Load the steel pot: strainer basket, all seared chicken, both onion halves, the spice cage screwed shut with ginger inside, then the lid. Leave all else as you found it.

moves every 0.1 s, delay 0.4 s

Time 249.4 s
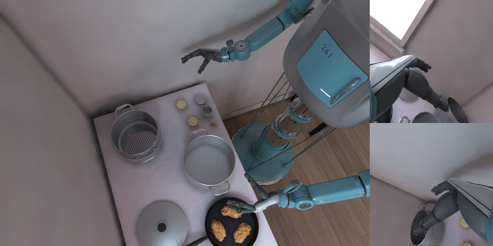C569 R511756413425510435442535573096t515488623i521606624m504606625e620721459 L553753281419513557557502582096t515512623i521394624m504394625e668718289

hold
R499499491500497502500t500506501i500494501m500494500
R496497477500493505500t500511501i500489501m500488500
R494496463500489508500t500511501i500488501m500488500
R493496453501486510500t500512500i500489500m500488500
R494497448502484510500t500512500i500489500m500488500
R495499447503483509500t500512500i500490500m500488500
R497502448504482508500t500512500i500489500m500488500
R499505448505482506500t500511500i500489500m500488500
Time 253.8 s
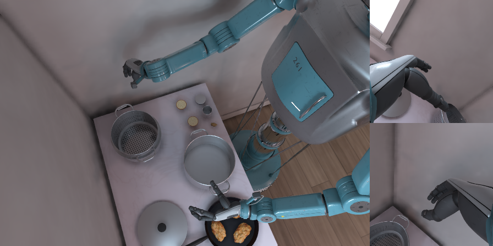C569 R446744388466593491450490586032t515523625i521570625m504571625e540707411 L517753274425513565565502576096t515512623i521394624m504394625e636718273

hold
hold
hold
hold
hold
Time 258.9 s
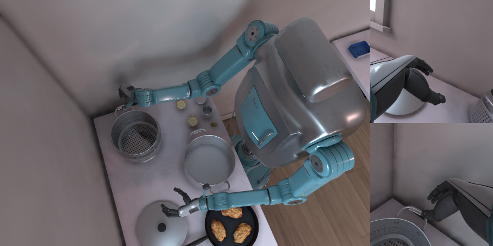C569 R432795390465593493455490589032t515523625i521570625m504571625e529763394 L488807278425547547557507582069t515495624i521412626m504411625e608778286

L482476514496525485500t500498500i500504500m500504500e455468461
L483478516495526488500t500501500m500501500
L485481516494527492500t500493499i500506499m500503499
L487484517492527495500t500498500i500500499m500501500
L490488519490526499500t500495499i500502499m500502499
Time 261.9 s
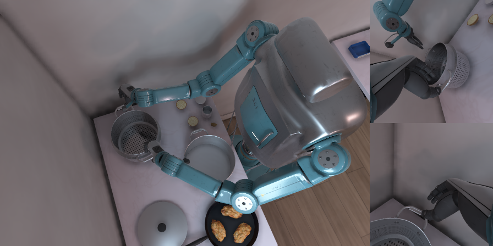C569 R432795390465593493455490589032t515523625i521570625m504571625e529763394 L467795323465593493545510411033t515477624i521430626m504429625e558748274

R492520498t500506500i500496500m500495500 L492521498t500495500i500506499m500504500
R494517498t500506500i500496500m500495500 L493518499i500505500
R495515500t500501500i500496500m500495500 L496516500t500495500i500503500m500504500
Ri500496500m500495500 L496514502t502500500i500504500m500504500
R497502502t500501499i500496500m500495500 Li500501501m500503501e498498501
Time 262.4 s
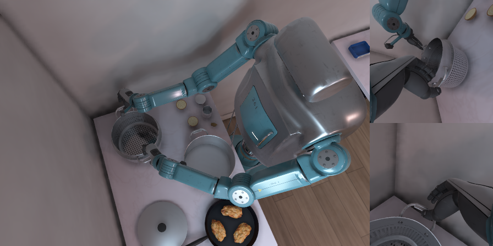C569 R428805388465594493456490589031t515524625i521570625m504570625e525760396 L464805322465594493544510411032t515477624i521431625m504430625e555748281

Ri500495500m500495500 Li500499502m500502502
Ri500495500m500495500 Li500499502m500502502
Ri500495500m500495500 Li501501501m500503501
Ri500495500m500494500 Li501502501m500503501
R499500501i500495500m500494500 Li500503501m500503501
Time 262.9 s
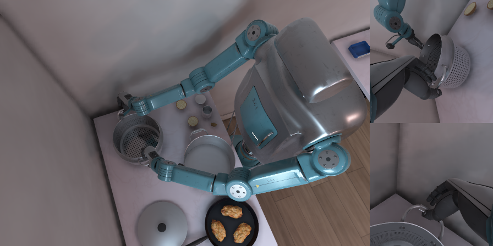C569 R427810387465593493456490589024t514524625i521563625m504561626e522758395 L462809321465593493544510411025t514482625i521443624m504439624e553747284

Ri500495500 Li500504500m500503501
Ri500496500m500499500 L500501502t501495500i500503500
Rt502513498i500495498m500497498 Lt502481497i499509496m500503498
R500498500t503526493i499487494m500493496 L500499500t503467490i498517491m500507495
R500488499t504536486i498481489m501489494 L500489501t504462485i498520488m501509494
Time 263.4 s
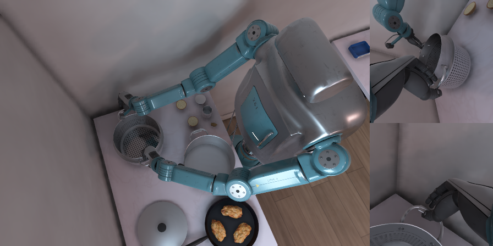C569 R427810388465593493456490589017t514522625i521555626m504553626e522758395 L462810321465593493544510411021t514482625i521446626m504446625e553746284

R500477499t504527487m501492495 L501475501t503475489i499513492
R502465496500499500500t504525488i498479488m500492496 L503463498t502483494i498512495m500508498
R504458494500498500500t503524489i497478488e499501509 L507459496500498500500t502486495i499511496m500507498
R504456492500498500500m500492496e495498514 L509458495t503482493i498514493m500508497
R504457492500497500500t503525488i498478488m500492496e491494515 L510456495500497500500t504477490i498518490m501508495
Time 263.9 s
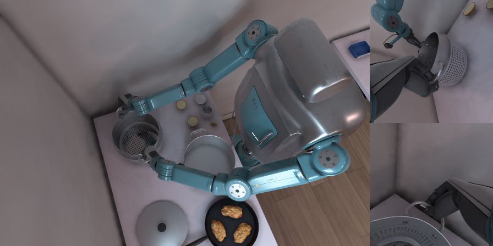C569 R426808388465594493456490589000t515538622i521549624m505545622e523758396 L462809322465594493544510411000t516464621i520457621m504451622e553747284

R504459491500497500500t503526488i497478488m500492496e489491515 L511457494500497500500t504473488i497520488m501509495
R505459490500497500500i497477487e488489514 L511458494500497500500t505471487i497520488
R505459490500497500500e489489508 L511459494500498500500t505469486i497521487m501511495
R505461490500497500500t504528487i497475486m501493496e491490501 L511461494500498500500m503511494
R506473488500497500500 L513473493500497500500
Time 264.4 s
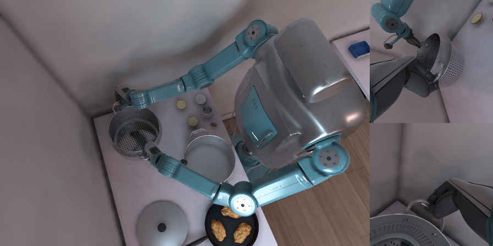C569 R428788385465593492453490588000t516540621i521547623m504542621e521758400 L466788320465593492547510412000t515465622i521456623m504453623e556744271

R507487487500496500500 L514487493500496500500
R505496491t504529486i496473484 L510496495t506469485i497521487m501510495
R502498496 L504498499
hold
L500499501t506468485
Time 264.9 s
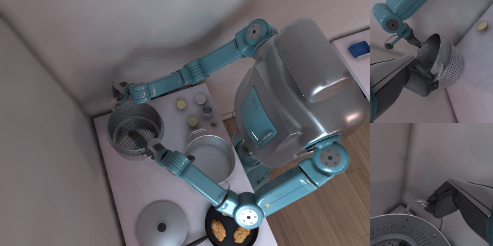C569 R430769379465593490449490585000t515539622i521547625m504541622e516753403 L472769316466593490552510415000t515464622i521457623m504456623e558739261

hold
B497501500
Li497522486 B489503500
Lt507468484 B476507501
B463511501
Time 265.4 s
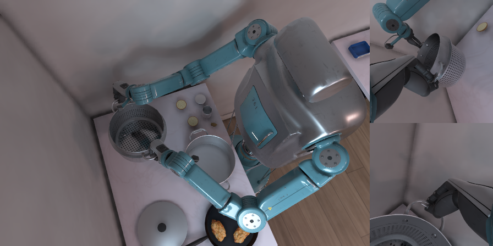C569 R432768377466593490447490584000t515539622i521547625m504541622e516753402 L474768315466593489554510416000t515464622i521457623m505456624e559740259

B453514501
B446515502
B443516502
B443516502
B447516501
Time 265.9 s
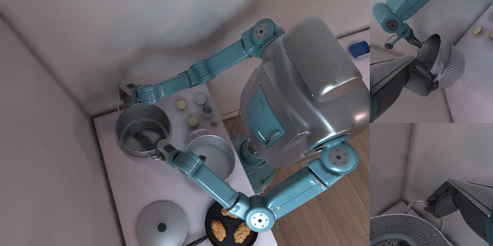C569 R441769377466593490447490584000t515539622i521547625m504541622e526753402 L484769315466594489554510416000t515464623i521457623m505457624e570740260

Ri496472483 Lm500509494 B454514501
B463511501
B475507501
Lt507468485 B489503501
hold
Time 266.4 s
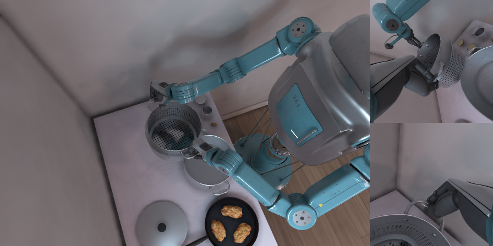C569 R470768379466593489446490584000t515539622i521547625m504541622e558753404 L513768317466593489554510416000t515464623i521457623m505457624e602740262

hold
Lt508468484m500510493
hold
hold
Li497523486
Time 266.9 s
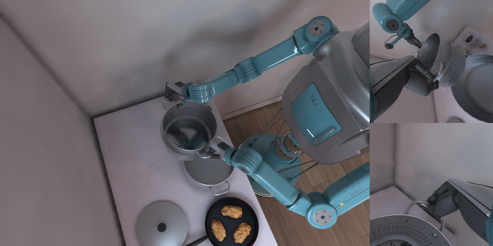C569 R486768379466593489446490584000t515539622i521547625m504541622e570753405 L529768317466593489554510417000t515464623i520457623m505457624e615740263

hold
Lt508467484
Lt508467484
Li497523485m500508494
R502498497501499500500 L504498498501499500500
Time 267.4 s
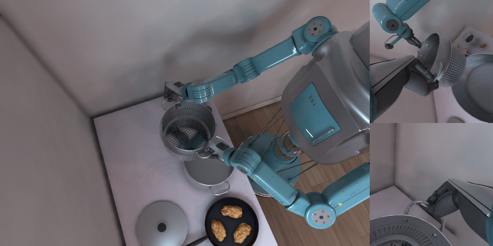C569 R485768379466593489446490584000t515539622i521547625m504541622e569753405 L528768317466593489554510417000t515464623i521457623m505457624e614740263

R506498487503496498500 L513499492502496498500
R510498476504493496500t504528487i496471482 L524499486504494496500m500509494
R514499468505491496500 L532499482505492496500
R516499464505491496500 L535500480505490496500
R517500462505490495500 L536501480505490495500
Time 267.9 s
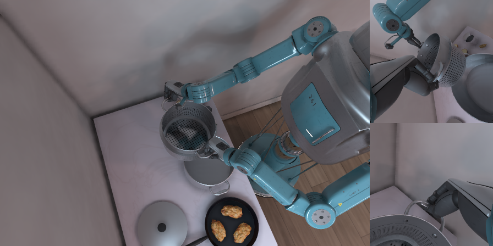C569 R485768379466593489446490583000t515539622i521547625m504541622e570753405 L529768317466594489555510417000t515464623i520457623m505457623e615740262

R517500461504489495500 L536501481504490495500
R517501461503489496500 L536501481503490495500
R517501463502490496500 L534501483502490496500
R515501469500492497500e503498488 L528501486501492497500t509468484
R511500477499494499500 L520501490500494499500
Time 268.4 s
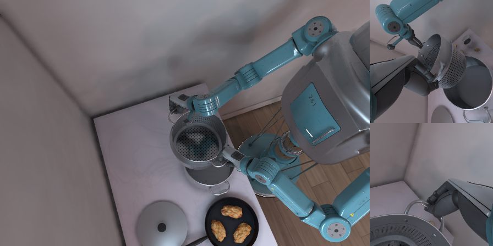C569 R492769363474596493433487573000t515539623i521547624m504541622e570752397 L545769309474596493567513427000t515464623i520457623m505457623e628744252

R506500488 L510500495i497523485
L503499499499499499500
hold
Lm500508495
L500499500
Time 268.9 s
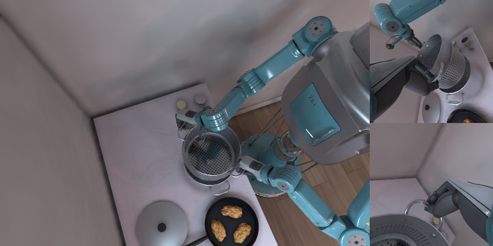C569 R501770346480598493422489562000t515539623i521547624m504541622e572751389 L561770301480598493578512439000t515464623i520457623m505457623e641745244

R500504501 L499505501
R499513501 L498513501499500501500
R499519502499500501500 L498519502
R500520502 L499520502499500501500
R501523501499500501500 L500523501499500501500
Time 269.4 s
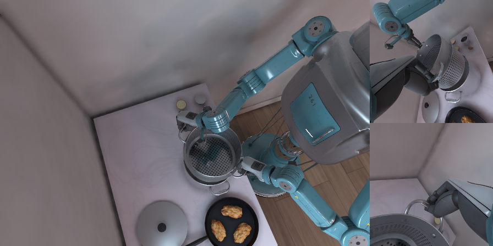C569 R501770345480598492422489561000t515539623i521547624m504541622e573751388 L562770300481598492579510439000t515464623i520457623m505457623e642745244

R501529500 L500529501
R501536500 L500536501i496524484
R501541500 L500540501t509468484
R501539501 L500538501
R502532501 L500532501
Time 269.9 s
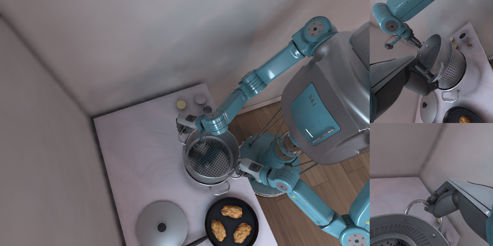C569 R501779346479597491422489561000t515539623i521547624m504541622e575754390 L561780301479597490579511439000t515464623i520457623m505457623e645749245

R501524500 L500524500
R501520500t503525489i496474484m501494496 L500519500t509471487i496522486m500507495
R501513500t501512496i498487494m501497498 L500512501t504486496i498510495m500503498
Rt500500499i500501500m500501500 Lt500501500i500501500m500499500
R501502500t500499500 Li500499501
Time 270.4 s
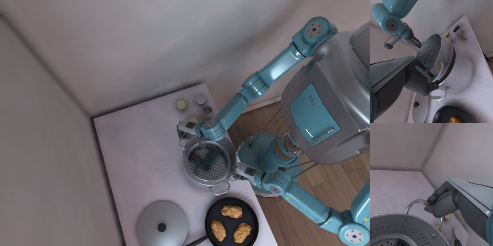C569 R501797346479597491422489561000t515539623i521547624m504541622e579758390 L561798301479597490579511439000t516464623i521457623m505457623e649755249

Rt500498500i500501500m500502500 Lt500501499m500497500
Rt500498500i500502500m500503500 L500501499t500501499i500499500m500497500
Rt500491501i501512501m499515502 Lt501503499i500496500m500496500
Rt499485502i500517501m499518503 Lt501508501i501481500m500485501
Rt499486501i499517500m500518501 Lt501513502i502469500m500481502
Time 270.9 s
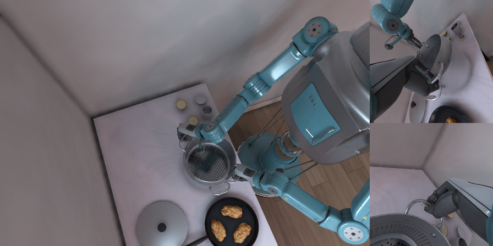C569 R501804345479597491422489561000t515538623i521549625m504542623e580758389 L561804301479597490579511439000t515466623i521456624m505457623e650757251

Rt500493501m501514501 Lt500510501i500477500m500484501
Rt500499500 Lt500504501i499490501m499484503
R500501500 Lt500499500i499496502m499487502
Lt500497500m499487502
Lt500497500m499486502
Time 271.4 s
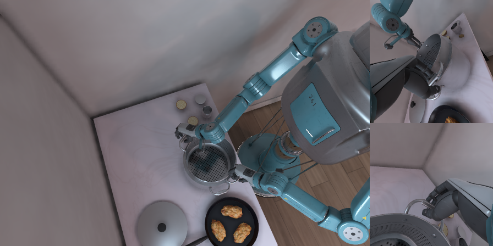C569 R501804345479597491422489561023t515524624i522565626m503560625e580759389 L561805301479597490579510439017t516475624i522440624m505445623e650757251

Rt500497500 Lm499485503
Li500501500m499485503
Rt500496501 Lm500484503
Rt500495501 Lm500484503
R501496500t500494501e498500504 L498495504m500483503
R504483502499499500500e498502508 L501482505500500499500m500483503
R506470508498497500500e500506517 L505471504499499496500t499503500i500496500m500480502
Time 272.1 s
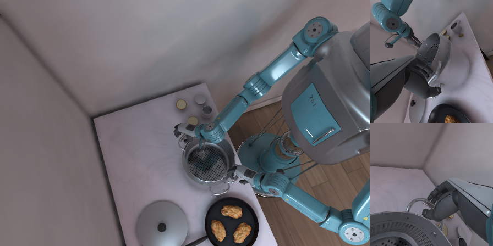C569 R501804346479597491422489561028t515526624i521569625m504569625e580759389 L562805300479597490579511440029t516476624i521430626m504435624e650757250

R507465524494493498500t500501500e501511537 L513473497497497488500t499509500i500491500m500486500
R508472536489487497500t500503500e504514556 L519483489496495480500t500514500i500486500m500495499
R511495542486482498500e516518568 L524495483498495475500t500513500i500488500
R513517542485480501500e528517571 L528507479503498474500m500502499
R516533538485480503500e535513568 L533518476512504479500
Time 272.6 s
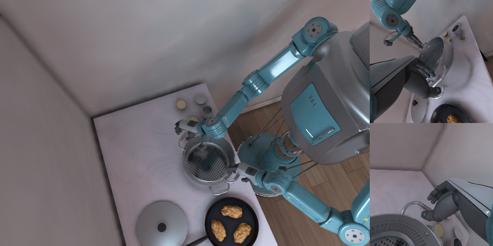C569 R503796348480597488420491559033t515521625i521569625m504569625e580760393 L564797301484598489580507441041t515478624i521428626m504416627e649755249

R518540533485481504500 L535525474520509486500
R523542529485482504500 L537530473522511492500
R527538525485484505500 L537530472519511497500
R526529519488488504500 L539530472512511505500
R521518512491492503500 L538528473505511512500
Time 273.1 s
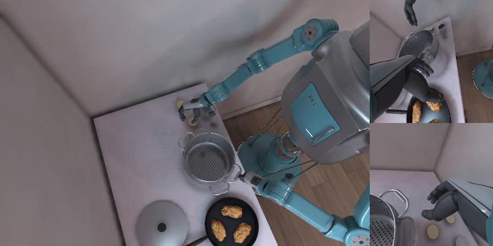C569 R509800367489590459405502530030t515524625i521569625m504569625e589768427 L580799291522597498577481439063t515492624i521415626m504414625e648749244

R512508504 L533522478499509514500
R504503501 L523515484496506513500
L512508492497503508500
hold
hold
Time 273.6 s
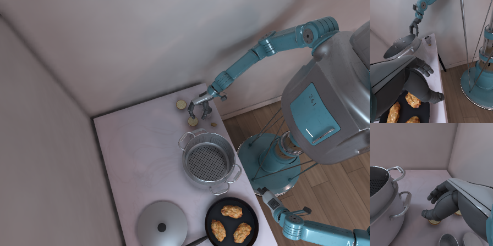C569 R521815377496579439400500508030t515524625i521569625m504569625e603766449 L600814278518597515564501423063t515492624i521415626m504414625e669746239

hold
hold
B502503495
B506510482
B512519466
B517527452
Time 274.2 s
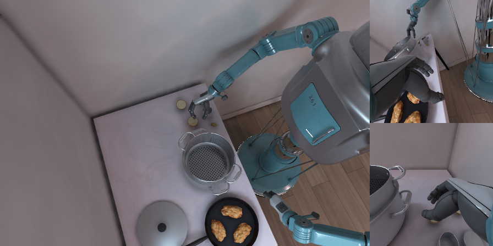C569 R521815377496579439400500508030t515524625i521569625m504569625e604766450 L604817275509599511560504420063t515492624i521415626m504414625e676743237

B521533442
B523537435
B524538432
B524537433
B522534438
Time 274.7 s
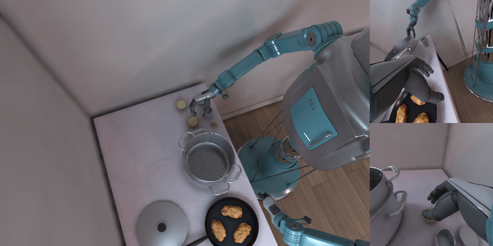C569 R522815380491579439401500515030t515524625i521569625m504569625e611766446 L597817273510599510554504416063t515492624i521415626m504414625e663743227

B519530447
B514523460
B509514475
B504505490
hold
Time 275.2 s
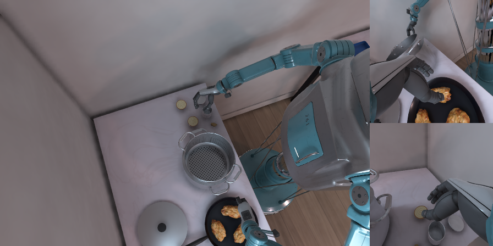C569 R525815390475579444409500541030t515524625i521569625m504569625e627766431 L568817266512599508530504405063t515492624i521415626m504414625e623743206

hold
hold
hold
hold
hold
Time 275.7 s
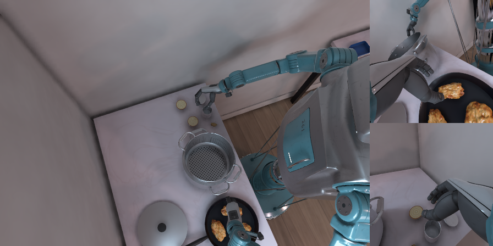C569 R526815393470579446413500549030t515524625i521569625m504569625e632766425 L559817266513599507521504402063t515492624i521415626m504414625e608743201

hold
L500509500
L500519501
L500521501500501500500
L500517501
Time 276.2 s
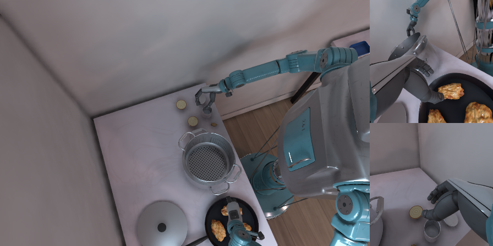C569 R526815393470579446413500548030t515524625i521569625m504569625e632766425 L559817266513599507522504402063t515492624i521415626m504414625e608743201

L500510500
L500504500
hold
L500500500
hold
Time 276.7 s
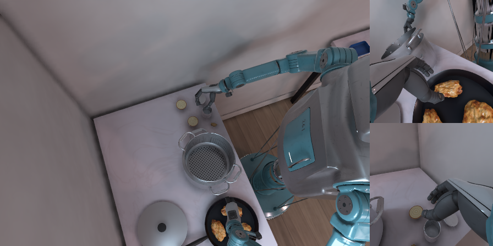C569 R526815393470579446413500548030t515524625i521569625m504569625e632766425 L559825266513599507521504402063t515492624i521415626m504414625e608747204

L501503500500503500500t500501500i500498500m500499500
L502507500500509500500
L502510501500515501500i500499500
L502512501500517501500
L503513500499518500500
L503514500499518500500
L504518500500515501500
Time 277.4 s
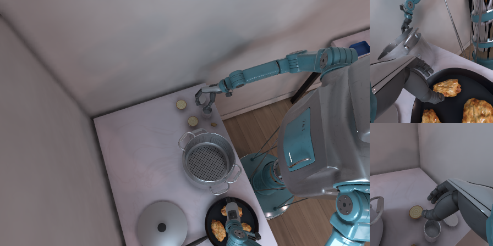C569 R526815393470579446413500548030t515524625i521569625m504569625e632766425 L559827266513599506515504401064t515493624i521413626m504414625e607749206

L505524500500511501500
L504525500500507500500
L502521500
L502513500
L501506500
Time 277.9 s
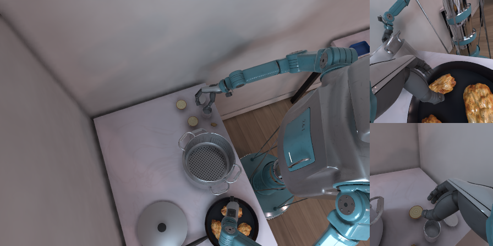C569 R526815393470579446413500548030t515524625i521569625m504569625e632766425 L561835266513599501484503401065t515493624i521413626m504414625e602754213

Lt500497500i500502500m500503500
L501503500500500500500t500492500i500507500m500508500
Lt500488500i500511500m500512500
Lt500488500i500511500m500512500
Lt500488500i500505500m500505500
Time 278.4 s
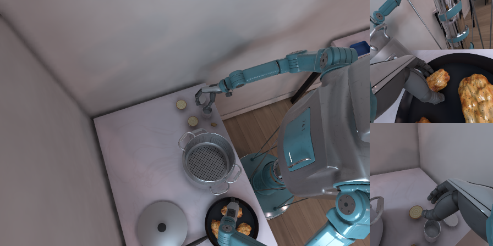C569 R526815393470579446413500548030t515524625i521569625m504569625e632766425 L562843266513599500478503402065t515493624i521413626m504414625e600758218

Lt500489500i500506500m500505500
Lt500497499i500504499m500502499
Lt501493499i500507499m500504499
Lt501489499i500509498m500505499
hold
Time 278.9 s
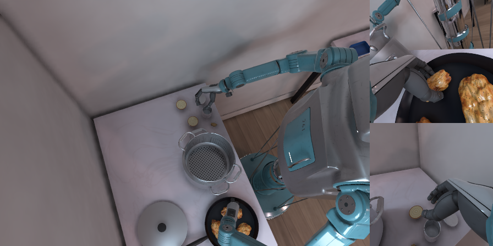C569 R526815393470579446413500548030t515524625i521569625m504569625e632766425 L562843266512599500478503403049t515488625i521423626m504424625e600758218

Lt501488499
Lm500504499
Lt501488499i500507499
hold
L501497500
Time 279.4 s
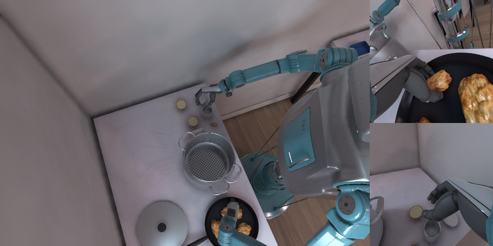C569 R526815393470579446413500548030t515524625i521569625m504569625e632766425 L562843266512599500478503403046t515487624i521427625m504426625e600758218

L501486500
L500471501t501488499i499508499m501504499
L499459502500499500500t501489499i499508499m501504500
L497452507m500504500
L494450513499498499500i500509499m500505500e493481486
L493450517499498498500t501489498i500509498m500505499
L493450518499498498500t501488498
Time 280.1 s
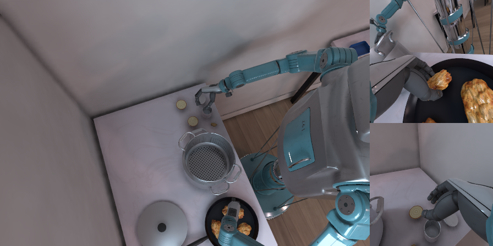C569 R526815393470579446413500548030t515524625i521569625m504569625e632766425 L562835267512599500478503402041t515484624i521428625m504428625e601756215

L492451519499497499500i499509498
L491452520499497499500m500505499
L490455524499496499500
L488461531498495499500
L486471539498493500500
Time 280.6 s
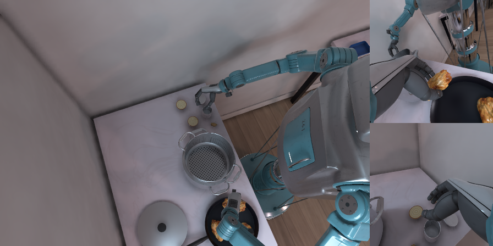C569 R526815393470579446413500548030t515524625i521569625m504569625e632766425 L559809274514599498481501402039t515484624i521429625m504429625e598747208

L483482545497491501500
L482493548497489501500
L481502550497489501500
L481506550497489500500
L481506549498489500500
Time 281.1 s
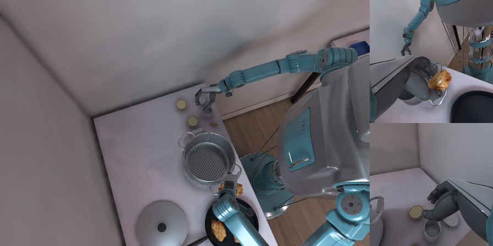C569 R526815393470579446413500549030t515524625i521569625m504569625e632766425 L552789290515599496491498400039t515484624i521429625m504430626e588745213

L480506548499489499500
L480506548500490497500
L481504543501491497500
L485503533502493497500
L490502520502496498500
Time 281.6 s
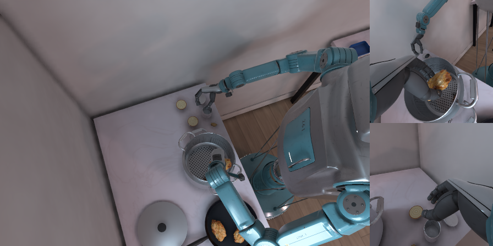C569 R526815393470579446413500549030t515524625i521569625m504569625e632766425 L541790315516598494511492401039t515483624i521429625m504430626e575749234

L496501509
L499500502
hold
hold
L500516499500499501500
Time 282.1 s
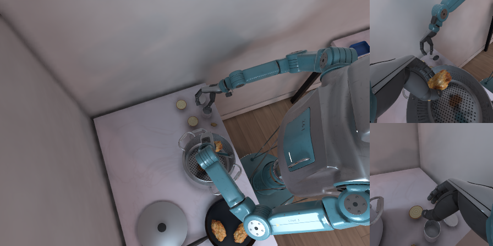C569 R526815393470579446413500549030t515524625i521569625m504569625e632766425 L533792332522597497522492403039t515483624i521429625m504430626e569750253

L500533499
L501547499
L500553500
L500557500
L500554500
L500544500
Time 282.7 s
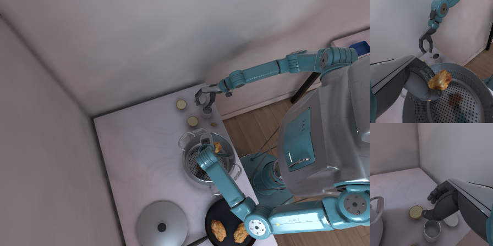C569 R526815393470579446413500548030t515524625i521569625m504569625e632766425 L533799333521598498523493403039t515483624i521429625m504430626e571752254

L500534500
L500525500
L500520500
L500512500t500492499i500503499m500500499
L500505500500500500500t499500500i500494500m500492500
